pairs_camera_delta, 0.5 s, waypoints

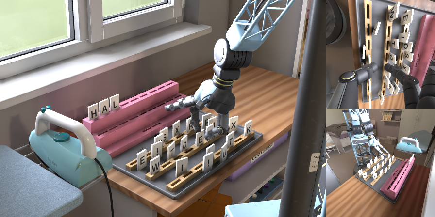R 125 66 1466, -23 78 58, -72 -54 43, 18, tips 0 -20 176, 30 127 155, 0 21 178, -30 127 155. Camera 823, 2 -90 -44

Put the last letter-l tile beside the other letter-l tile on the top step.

position x=+25 y=+23 z=-3 rotation rx=-0.2 ry=+0.1 rz=-0.2 grip=-1 thumb thumb_x=+0 thumb_y=+0 thumb_z=+0 index index_x=+0 index_y=+1 index_z=-1 middle middle_x=+0 middle_y=+0 middle_z=+0 ring ring_x=+0 ring_y=+1 ring_z=-1
